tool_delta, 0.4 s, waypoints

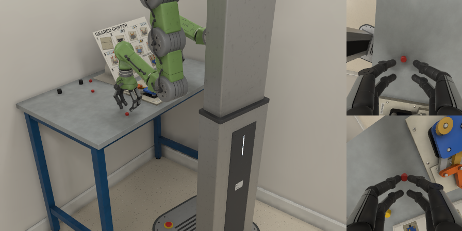R 1 703 1834, 1 100 0, -90 1 -43, 12, tips 18 -13 147, 18 15 147, -18 12 146, -18 -9 146. L -206 738 1445, 0 100 0, -90 0 44, 35, tips 18 26 146, 18 -25 146, -18 -26 147, -18 25 146. Base. Camera 776, 0 48 88, 100 1 0

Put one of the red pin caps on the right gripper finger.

R498597503499500506488t500503499i500497499m500500500r500500500 L500500500500500500499t500500500i500499500m500500500r500500500 B500500500
